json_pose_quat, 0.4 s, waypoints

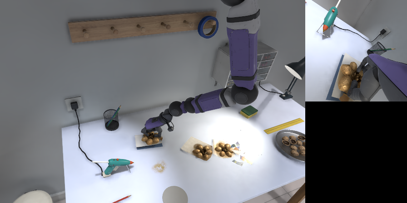R 243 9 31, 0 0 -100, 99 13 0, 9, tips 17 26 104, 17 68 106, 7 32 70, -8 28 64, -17 31 57. Base. Camera 72 773 904, 17 -76 -63, -97 -25 4
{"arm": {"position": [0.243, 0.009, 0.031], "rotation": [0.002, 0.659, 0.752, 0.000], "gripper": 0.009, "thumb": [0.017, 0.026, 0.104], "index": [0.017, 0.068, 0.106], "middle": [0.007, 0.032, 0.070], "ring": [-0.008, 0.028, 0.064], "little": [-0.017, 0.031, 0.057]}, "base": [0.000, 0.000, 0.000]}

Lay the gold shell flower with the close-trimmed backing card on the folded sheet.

{"arm": {"position": [0.243, 0.009, 0.025], "rotation": [0.002, 0.660, 0.752, 0.000], "gripper": 0.000, "thumb": [0.017, 0.035, 0.101], "index": [0.019, 0.058, 0.101], "middle": [0.007, 0.032, 0.071], "ring": [-0.008, 0.029, 0.063], "little": [-0.017, 0.031, 0.058]}}
